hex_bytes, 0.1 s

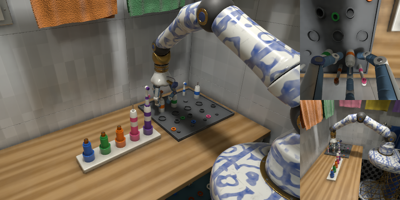R 42 508 874, 1 100 0, -100 1 -6, 40, tips 0 -28 146, 24 14 146, -24 14 146. Base. Camera 567, -1 50 87, 100 2 0

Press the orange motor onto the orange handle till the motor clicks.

7FD807804800800800B85800800800800800800800800800800800800
